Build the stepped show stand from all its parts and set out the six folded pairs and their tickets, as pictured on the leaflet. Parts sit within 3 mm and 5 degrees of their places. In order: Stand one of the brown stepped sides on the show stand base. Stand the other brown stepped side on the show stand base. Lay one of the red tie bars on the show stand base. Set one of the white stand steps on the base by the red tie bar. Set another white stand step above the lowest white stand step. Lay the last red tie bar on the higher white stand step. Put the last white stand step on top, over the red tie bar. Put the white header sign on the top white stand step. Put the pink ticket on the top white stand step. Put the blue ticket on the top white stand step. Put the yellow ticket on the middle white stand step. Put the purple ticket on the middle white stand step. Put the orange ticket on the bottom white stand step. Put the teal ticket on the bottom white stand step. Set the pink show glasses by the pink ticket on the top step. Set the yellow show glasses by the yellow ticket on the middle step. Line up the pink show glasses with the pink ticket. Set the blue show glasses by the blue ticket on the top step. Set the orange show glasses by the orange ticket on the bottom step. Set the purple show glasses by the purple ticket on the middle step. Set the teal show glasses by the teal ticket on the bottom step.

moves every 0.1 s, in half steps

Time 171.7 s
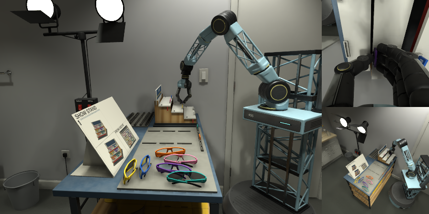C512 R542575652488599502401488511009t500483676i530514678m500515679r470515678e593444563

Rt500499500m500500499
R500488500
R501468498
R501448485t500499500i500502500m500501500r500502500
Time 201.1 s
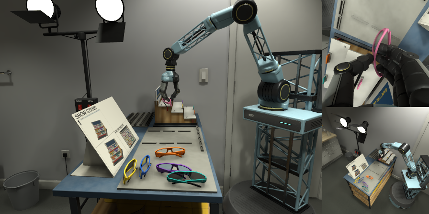C512 R511554580494600498403494475002t500484675i530514678m500510677r470514678e607437524

R493476617501534498500e461518526
R495476618502534501500e459520530
R495480613502532501500
R496486599503528499500
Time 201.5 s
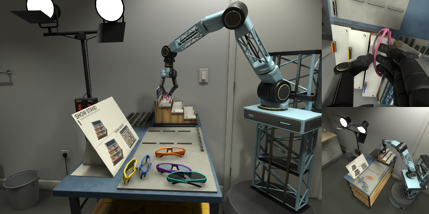C512 R510549605494600500400494500002t500484675i530514678m500510677r470514678e597442531

R496494581501522498500
R497506561500516500500
R499514544502510501500t500506498i500495498m500497498
R500512523502506501500
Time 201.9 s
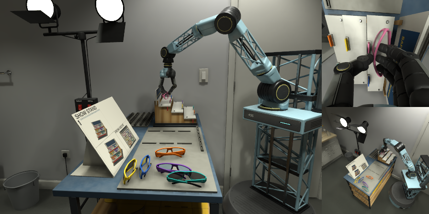C512 R510551617495600501401495511002t500484675i530513677m500510677r470514678e590446537

hold
hold
hold
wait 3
R499500497
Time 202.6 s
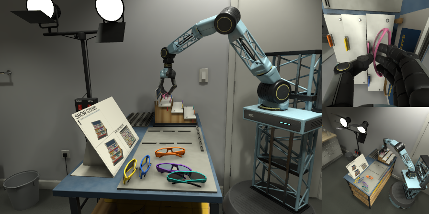C512 R510551617495600501401495512002t500484676i530513677m500509677r470514678e590446537

hold
hold
hold
R498512499
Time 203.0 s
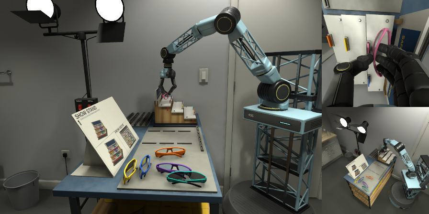C512 R510551617495600501401495512002t500484676i530513677m500509677r470514678e590446537

R494524500e486512497
R494528500499500502500e484514498
R496526501
R498522499
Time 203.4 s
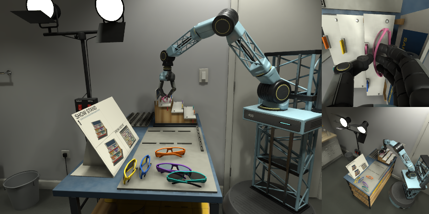C512 R508557617494600501401494512002t500484676i530513677m500509677r470514678e587449537

R500518500
R502510501
R502502501
R500500500
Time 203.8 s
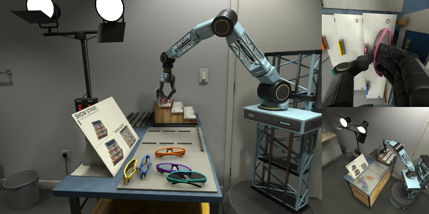C512 R508559617494600501401494512002t500484676i530513677m500509677r470514678e586449537

hold
Rt500505498i500498499m500499500r500498500
Rt500502500i500499500r500499500
Rt500499500i500501500m500501500r500501500
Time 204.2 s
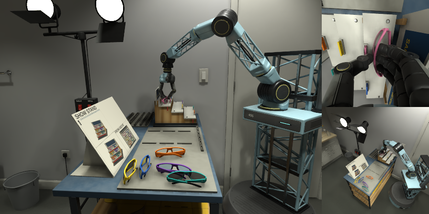C512 R508559617494600501401494512003t500484676i530513677m500510677r470514678e586449537

hold
Rt500499500i500501500m500501500
Rt500499500i500501500m500501500r500501500
R500496500
